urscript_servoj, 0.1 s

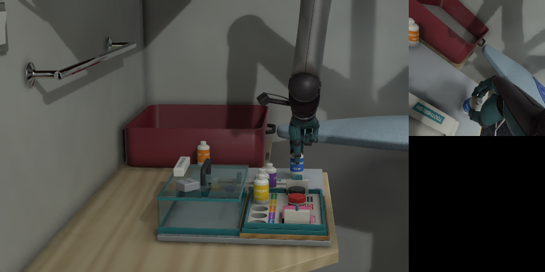R joints 3 67 2 107 77 -37 -10, 473 -107 75, 0 0 -100, 32 -95 0, 26, tips 14 25 124, 24 66 126, 6 66 125, -9 40 63, -21 40 56. Torso joints 857. Base. Camera -86 1557 541, 44 -87 -23, -90 -44 -2
servoj([0.0501, 1.1650, 0.0383, 1.8674, 1.3504, -0.6494, -0.1805])
rq_move(185)
set_thumb([0.014, 0.025, 0.124])
set_index([0.024, 0.066, 0.126])
set_middle([0.006, 0.066, 0.125])
set_ring([-0.009, 0.040, 0.063])
set_little([-0.021, 0.040, 0.056])
set_torso([0.857])
set_base([0.000, 0.000, 0.0000])

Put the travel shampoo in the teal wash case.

servoj([0.0338, 1.1044, 0.0544, 1.9070, 1.4010, -0.6612, -0.2195])
rq_move(224)
set_thumb([0.016, 0.042, 0.120])
set_index([0.023, 0.056, 0.123])
set_middle([0.006, 0.057, 0.122])
set_ring([-0.009, 0.040, 0.060])
set_little([-0.021, 0.040, 0.055])
